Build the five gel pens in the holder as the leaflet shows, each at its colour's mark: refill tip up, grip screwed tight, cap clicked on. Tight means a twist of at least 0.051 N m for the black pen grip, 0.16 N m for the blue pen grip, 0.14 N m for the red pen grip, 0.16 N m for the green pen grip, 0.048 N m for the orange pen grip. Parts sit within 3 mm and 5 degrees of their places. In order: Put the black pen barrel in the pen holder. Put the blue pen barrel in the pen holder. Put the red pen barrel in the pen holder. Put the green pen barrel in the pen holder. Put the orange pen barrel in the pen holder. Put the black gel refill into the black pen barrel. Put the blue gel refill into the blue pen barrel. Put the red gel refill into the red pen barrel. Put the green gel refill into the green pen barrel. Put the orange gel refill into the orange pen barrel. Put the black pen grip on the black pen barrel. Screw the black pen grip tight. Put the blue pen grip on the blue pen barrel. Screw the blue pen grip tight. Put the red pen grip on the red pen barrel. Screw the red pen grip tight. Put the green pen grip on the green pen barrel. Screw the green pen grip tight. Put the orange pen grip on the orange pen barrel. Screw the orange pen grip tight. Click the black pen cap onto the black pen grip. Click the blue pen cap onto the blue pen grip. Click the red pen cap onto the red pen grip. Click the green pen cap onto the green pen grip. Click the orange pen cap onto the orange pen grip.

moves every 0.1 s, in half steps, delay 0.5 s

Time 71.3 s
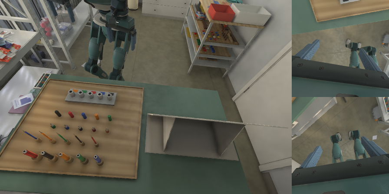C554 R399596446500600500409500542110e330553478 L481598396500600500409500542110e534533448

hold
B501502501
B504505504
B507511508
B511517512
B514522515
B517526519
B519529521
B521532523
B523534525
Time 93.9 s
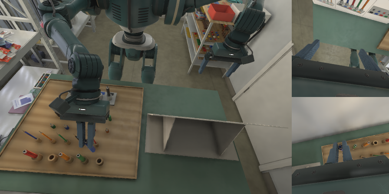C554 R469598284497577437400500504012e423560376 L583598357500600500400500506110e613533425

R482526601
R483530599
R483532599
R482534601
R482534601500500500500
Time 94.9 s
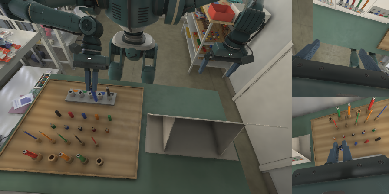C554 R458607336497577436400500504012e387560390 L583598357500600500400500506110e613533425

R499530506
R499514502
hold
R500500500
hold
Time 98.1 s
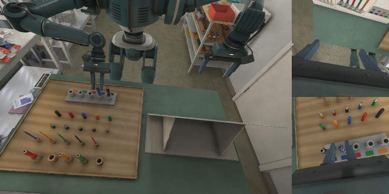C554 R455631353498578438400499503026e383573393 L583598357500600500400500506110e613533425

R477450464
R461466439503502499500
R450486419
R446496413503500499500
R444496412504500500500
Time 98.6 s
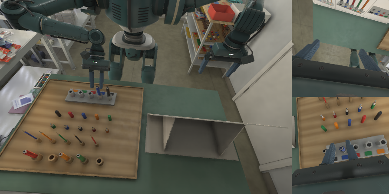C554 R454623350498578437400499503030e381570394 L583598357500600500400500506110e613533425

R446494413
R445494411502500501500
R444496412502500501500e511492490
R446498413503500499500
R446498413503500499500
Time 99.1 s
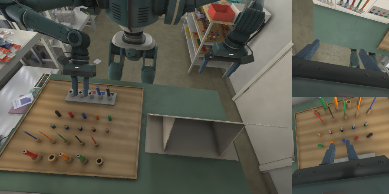C554 R442620330498580440400500504030e377566398 L583598357500600500400500506110e613533425

R446498413
R446496413502500501500
R448498414504500502500
R452508420502500501500
R457518429502500501500
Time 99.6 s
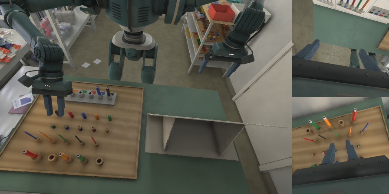C554 R425618303498582442400500504030e380565395 L583598357500600500400500506110e613532425

R470524450
R483524469500500500500
R493516486
hold
hold
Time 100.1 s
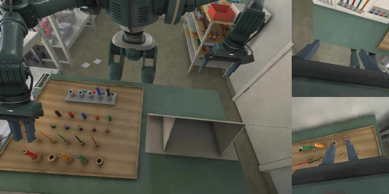C554 R411620281497583444400500504030e393568385 L583598357500600500400500506110e613532425

R500514500
R500530500
R500542500
R500544500
R502542501
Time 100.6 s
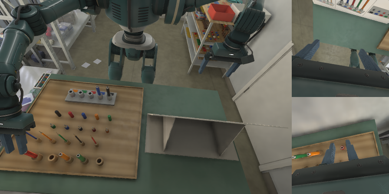C554 R410622278497583444400500504030e398571383 L583598357500600500400500506110e613532425

R500532500
R500518500
hold
hold
R500500500500500500470
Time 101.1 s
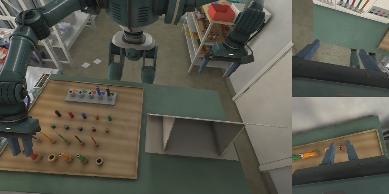C554 R410633278497583444400500504030e400576383 L583598357500600500400500506110e613532425

hold
hold
hold
hold
hold
R500496500
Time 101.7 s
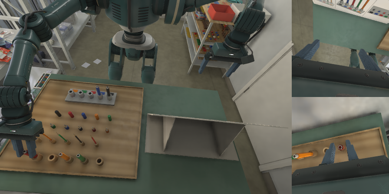C554 R410635278497583444400500504024e400577382 L583598357500600500400500506110e613532425

R500482500
R498464499
R500444500
R502428501
R502412501
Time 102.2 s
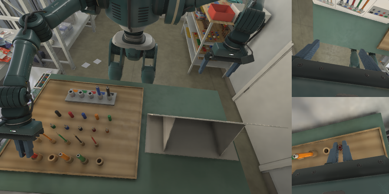C554 R410634278497583444400500504012e400577382 L583598357500600500400500506110e613532425

R501398503
R507398514
R513408530
R525442557
R536476581
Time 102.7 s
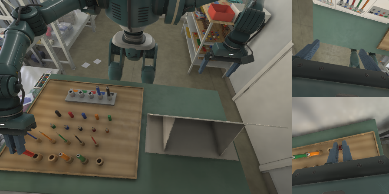C554 R410618278497583444400500504012e397569383 L583598357500600500400500506110e613532425

R542500595
R544508598
R544516598
R543522595
R545526596500500500500e470496533
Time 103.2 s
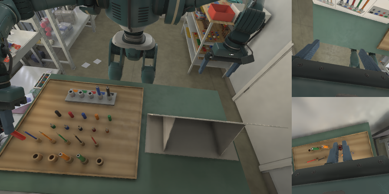C554 R417598293497582444400499504012e386558390 L583598357500600500400500506110e613532425

R545530596
R545532596
R543532595
R542530595
R544532594
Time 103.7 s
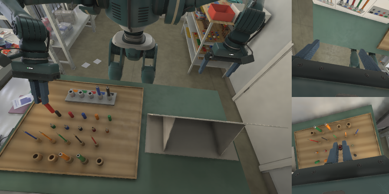C554 R427602317497582443400499504012e374557401 L583598357500600500400500506110e613533425

R538544582
R532556566
R519552541
R508542517
R503524503
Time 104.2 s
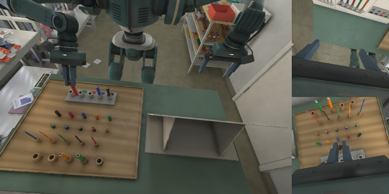C554 R440612346497582444400499504012e371560405 L583598357500600500400500506110e613533425

hold
R500500500
hold
hold
R499504497
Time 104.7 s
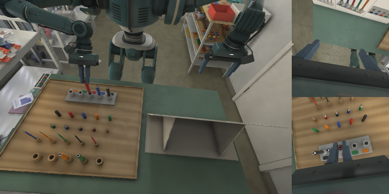C554 R443622354497583444400500504012e372565403 L583598357500600500400500506110e613533425

R499508497
R501510498
R500510500
R500510500
R500510500
R500506500
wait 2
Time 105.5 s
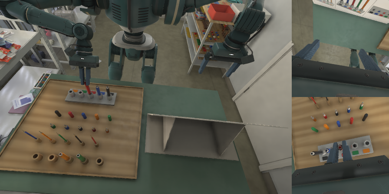C554 R443624353497583444400500504012e373566403 L583598357500600500400500506110e613533425

R500508500
R500516500
R500522500
R500522500
R500520500
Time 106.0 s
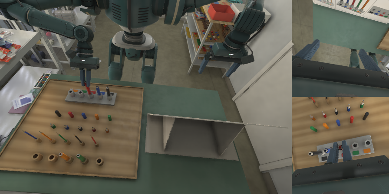C554 R443626353497583444400500504012e373567403 L583598357500600500400500506110e613533425

R500518500500498500514
hold
hold
R500500500
R500498500e501490498
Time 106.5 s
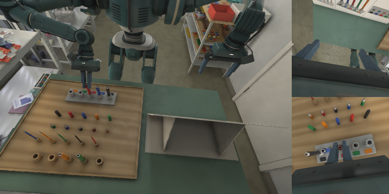C554 R443631353497583444400500504012e373570402 L583598357500600500400500506110e613533425

R500484500
R502466496500500500504
R502450481
R505442459
R510460428
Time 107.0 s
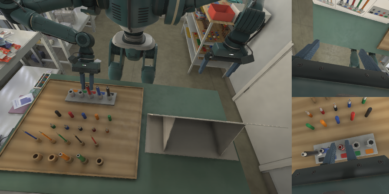C554 R443632353498583444400500503026e373570402 L583598357500600500400500506110e613533425

R515484406
R516494393498502499500
R516496393
R514496393
R514496393
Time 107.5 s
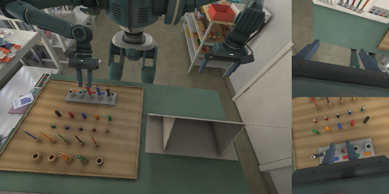C554 R444621347498583444400500503030e375564400 L583598357500600500400500506110e613533425

R514496393
R516496393
R515496395
R514498393
R513506401497500501500
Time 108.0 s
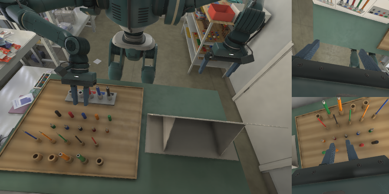C554 R449619315497583444400500504030e389564388 L583598357500600500400500506110e613533425

R512514412
R510520437
R506524461
R502516481
R499508493
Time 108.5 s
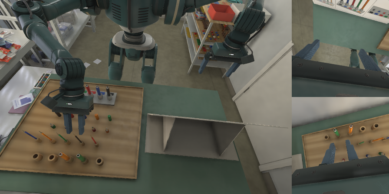C554 R453618288497583444400500504030e410567378 L583598357500600500400500506110e613533425

hold
hold
R502512501
R501526503
R501540503
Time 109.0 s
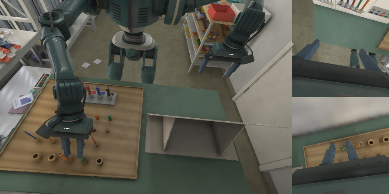C554 R455622276497582443400500504030e424571375 L583598357500600500400500506110e613533425

R499546502
R500540500
R500532500
R502516501
hold
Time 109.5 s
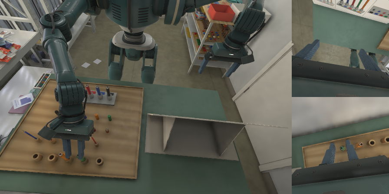C554 R455626276497582442400500504030e424574376 L583598357500600500400500506110e613533425

hold
R498500499500500500470
hold
hold
hold
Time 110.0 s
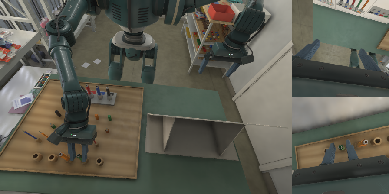C554 R455634276497582442400500504030e426577376 L583598357500600500400500506110e613533425

hold
hold
R500498500
R500484500
R500464500
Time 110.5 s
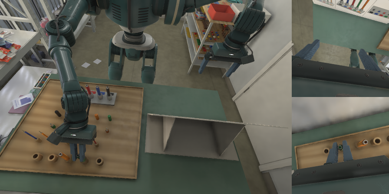C554 R455634276497582442400500504013e426577376 L583598357500600500400500506110e613533425

R500444500
R500428500
R500412500
R499400502
R498398514
R493408530
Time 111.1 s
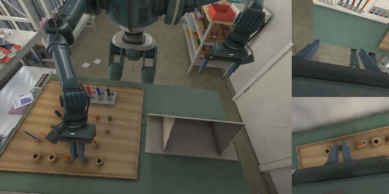C554 R455627276497582442400500504012e424573376 L583598357500600500400500506110e613533425

R483440554
R475476577
R471496592
R470506598
R470514603
